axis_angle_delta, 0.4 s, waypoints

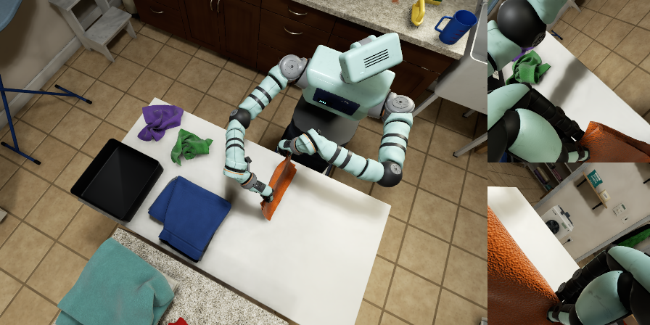R 634 -84 969, 10 26 -96, 0 97 26, 2, tips 13 27 105, 18 41 105, 4 42 107. L 426 -94 970, 0 15 -99, -1 99 15, 2, tips 12 -26 105, 18 -40 105, 3 -41 106. Base. Camera 923 -51 2014, -34 -16 -93, -45 89 1

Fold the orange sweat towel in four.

right position: 0.1 5.7 4.7; rotation: -0.98 -0.17 0.05 1.1; gripper: 0.0; thumb: 0.6 4.0 -2.4; index: -0.4 -2.6 -1.7; middle: 0.1 -1.6 -1.1
left position: 0.0 5.7 4.7; rotation: -0.78 0.62 -0.01 0.5; gripper: 0.1; thumb: 0.7 -4.1 -2.3; index: -0.4 2.5 -1.7; middle: 0.2 1.5 -0.9
base: 0.0 0.0 0.0
